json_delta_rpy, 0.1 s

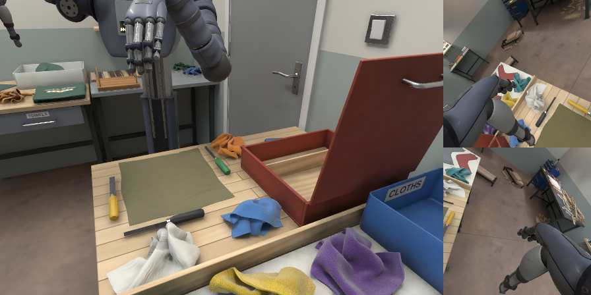R 444 -250 1208, 0 0 -100, 100 0 0, 96, tips 15 -12 123, 21 106 124, 4 106 125, -13 107 122, -28 104 102. L 588 166 1198, 0 0 -100, -100 0 0, 96, tips 15 12 123, 21 -106 124, 4 -106 125, -13 -107 122, -28 -104 102. Base. Camera 1179 354 1304, -89 -3 -46, -4 100 1

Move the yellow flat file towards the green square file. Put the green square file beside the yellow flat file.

{"base": {"forward": 6.5, "left": 0.2, "turn_left": 3.3}}
